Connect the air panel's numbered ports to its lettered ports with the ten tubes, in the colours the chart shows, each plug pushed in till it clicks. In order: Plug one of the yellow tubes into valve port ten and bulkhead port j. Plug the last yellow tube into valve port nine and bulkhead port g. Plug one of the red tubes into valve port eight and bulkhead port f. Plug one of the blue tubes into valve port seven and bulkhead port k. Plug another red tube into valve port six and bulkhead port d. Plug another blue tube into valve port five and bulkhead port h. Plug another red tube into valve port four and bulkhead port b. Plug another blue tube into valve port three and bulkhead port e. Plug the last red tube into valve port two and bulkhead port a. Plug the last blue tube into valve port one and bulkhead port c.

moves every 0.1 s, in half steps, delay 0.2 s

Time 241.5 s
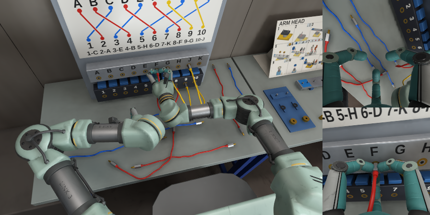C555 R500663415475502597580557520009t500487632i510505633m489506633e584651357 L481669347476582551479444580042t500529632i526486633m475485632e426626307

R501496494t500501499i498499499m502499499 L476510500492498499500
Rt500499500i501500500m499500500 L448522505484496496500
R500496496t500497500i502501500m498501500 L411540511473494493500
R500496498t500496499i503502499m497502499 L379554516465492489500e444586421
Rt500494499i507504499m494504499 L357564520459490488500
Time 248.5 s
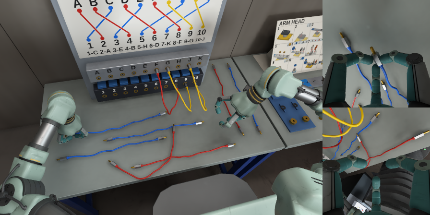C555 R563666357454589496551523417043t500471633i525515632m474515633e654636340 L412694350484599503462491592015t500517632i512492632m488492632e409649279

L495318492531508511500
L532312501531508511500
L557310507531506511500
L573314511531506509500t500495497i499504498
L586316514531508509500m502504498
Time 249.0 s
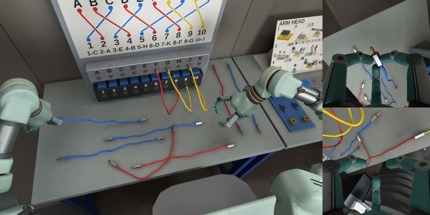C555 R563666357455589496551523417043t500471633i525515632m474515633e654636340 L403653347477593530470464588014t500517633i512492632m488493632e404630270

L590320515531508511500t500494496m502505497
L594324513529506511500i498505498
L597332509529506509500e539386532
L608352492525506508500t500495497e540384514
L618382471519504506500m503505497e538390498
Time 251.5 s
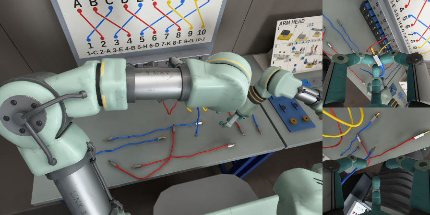C555 R563666357454589496551523417043t500471633i525515632m474515633e654636340 L509606345471573561482433572014t500517632i512493632m488493632e457562295

R419518478 L404536483485500495500i499505498e406558487
R409520477 L394524482482500496500e401562475
R409520477 L392516482480500496500e404562467
R419520478 L398512482482500496500e414558460
R436516482 L412510484484500496500e430550462
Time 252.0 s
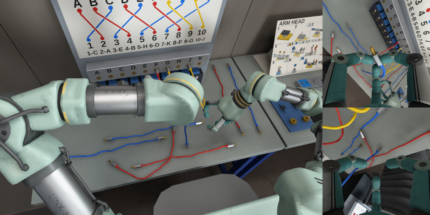C555 R548670353455589496552522417043t500471633i525515632m474515633e639638349 L489619341473580554481441578014t500517632i512493632m488493632e435576291

R458510486 L434506486488500497500e449540471
R477504492 L459504490492500499500
L481500494
hold
hold
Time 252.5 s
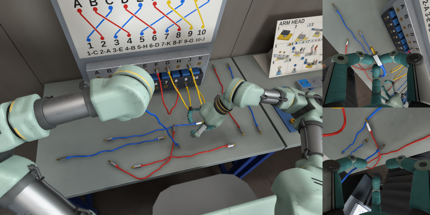C555 R536673350455589496551522417043t500471633i525515632m474515633e631640353 L473622338475585546480449584014t500517632i512493632m488493632e424583285

hold
hold
R495512494502502496500
R491530491503506488500
R484558483502512480500
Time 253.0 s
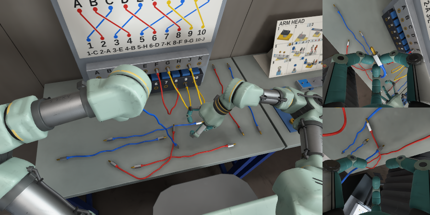C555 R536673350455589496551523417043t500471633i525515632m474515633e630640353 L472622338475586545480450584014t500517632i512493632m488493632e424584284

R478580480503516472500
R472598477505518465500
R468602477509520463500
R464592481509518469500
R460578486508514475500
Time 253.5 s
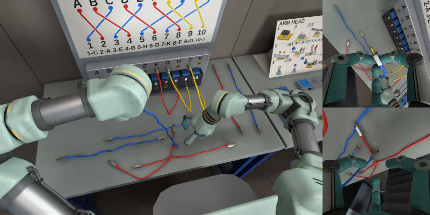C555 R533687347469595501547516413043t500471633i525515632m474515633e620642357 L472622338475586545480450584014t500517632i512493632m488493632e424584284

R459556492503508486500e426530503
R460538498501504492500e442530500
R468520501
R478510500
R488504501
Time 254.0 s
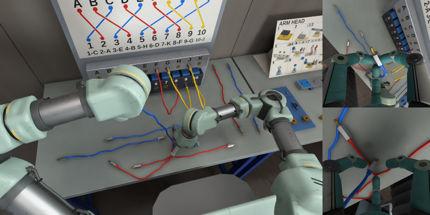C555 R525704345487599507541512410043t500471633i525515632m474515633e600646359 L472622338475586545480450584014t500517632i512493632m488493632e424584284

hold
hold
hold
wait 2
R504496498
hold
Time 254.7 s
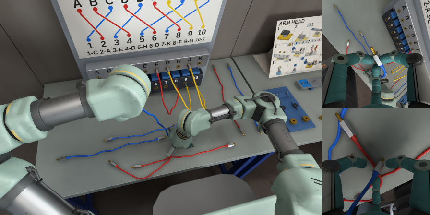C555 R521706346487599507541512410043t500471633i525515632m474515633e597648359 L472622338475586545480450584014t500517632i512493632m488493632e424584284

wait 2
Rt500505500i497498500m504498500
Rt500513500i490494500m511494500
Ri490494500
Rt500510500i490494500m511494500
Rt500508500i490494500
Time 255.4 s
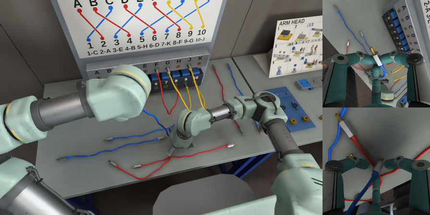C555 R522706346487599507541512410025t500481633i519511633m482511633e597648359 L472622338475586545480450584014t500517632i512493632m488493632e424584284

Rt500507500i496497500m505497499
Rt500497499i499500499m501499499
Rt500501496i493496494m509495494
Rt500506493i486492489m515491488
Ri488493491m513492490
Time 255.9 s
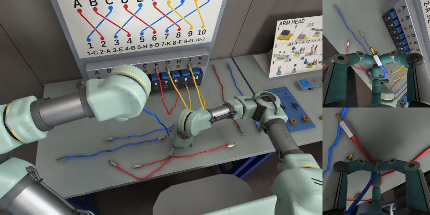C555 R522705346487599507541512410014t500485633i513507633m487508633e597648359 L472622338475586545480450584014t500517632i512493632m488493632e424584284

R502496498t500509495m512493492
R502488498i489494492
R502478500
R506460501
R515446505500496498500 L504500498
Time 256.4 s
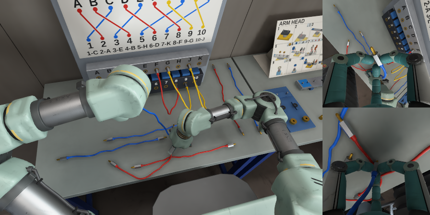C555 R522704346487599507541512410009t500486631i511506631m490506632e597647359 L472622338475586545480450584014t500517632i512493632m488493632e424584284

R529432511500490496500 L508516499496500500500t500493495i500505498
R544426520497484494500 L516538502492500499500
R557422527497480492500i490493492m510493492 L527574505486500497500
R565420532495478490500 L537604511480500496500
R570420534495478490500 L543628512475500494500
